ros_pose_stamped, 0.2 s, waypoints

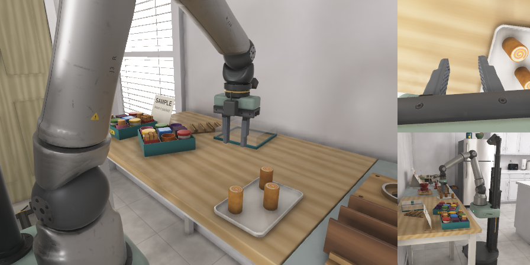R 442 -18 113, -1 0 -100, 26 -96 0, 40. Base. Camera -39 -409 339, 63 71 -31, 74 -67 -1
pose: {position: {x: 0.4422, y: -0.0179, z: 0.1130}, orientation: {x: -0.991, y: -0.133, z: 0.003, w: 0.002}}
gripper: {position: 0.0396}
base: {forward: 0.0000, left: 0.0000, turn_left: 0.000}

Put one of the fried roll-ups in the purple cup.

pose: {position: {x: 0.4531, y: -0.1023, z: 0.0944}, orientation: {x: -0.991, y: -0.132, z: 0.006, w: -0.001}}
base: {forward: 0.0001, left: 0.0005, turn_left: 0.000}
